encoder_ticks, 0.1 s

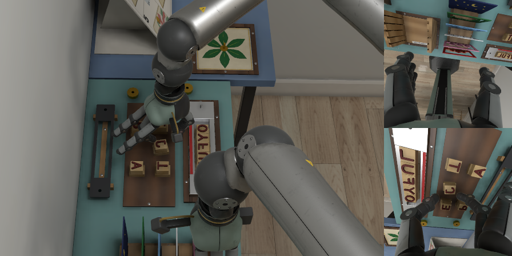R joints 106 57 -116 99 -73 4 118, 536 -370 65, 6 1 -100, 97 22 6, 34, tips 0 -27 145, 23 102 129, 0 25 147, -23 101 131. L joints 131 4 -114 96 -65 39 -88, 485 -28 250, 0 0 -100, 0 -100 0, 126, tips 0 76 145, 23 -74 147, 0 -74 147, -23 -74 147. Torso joints 709. Base. Camera 597 361 1214, -9 -54 -84, -99 9 5
3249,2698,724,3169,1219,2098,3385,34,0,-27,145,23,102,129,0,25,147,-23,101,131,3540,2095,750,3141,1309,2487,1044,126,0,76,145,23,-74,147,0,-74,147,-23,-74,147,709,0,0,2048

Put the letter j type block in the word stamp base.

3236,2689,729,3160,1225,2087,3468,34,0,-27,145,23,103,129,0,25,147,-23,103,128,3540,2095,751,3142,1309,2487,1045,126,0,76,145,23,-74,147,0,-74,147,-23,-74,147,710,0,0,2048
